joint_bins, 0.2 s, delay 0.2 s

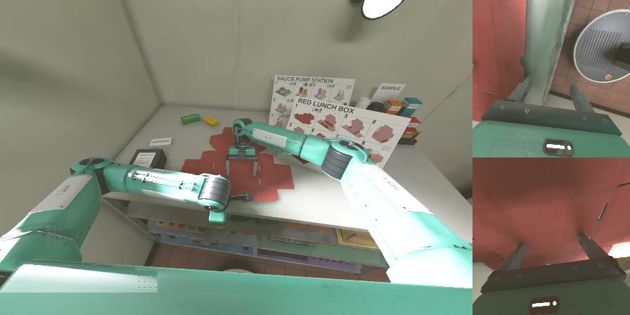R joints 73 9 -88 66 -82 98 -123, 571 5 18, -46 0 -89, 1 -100 0, 110. L joints 64 31 -91 131 54 -96 8, 378 72 21, 17 0 -99, -99 2 -17, 80. Torso joints 688. Base. Head 3 47. Camera 133 4 598, 68 4 -74, 5 -100 0

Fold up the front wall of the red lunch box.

128 128 128 128 128 128 128 255 129 128 130 126 130 129 125 185 128 128 128 128 128 128
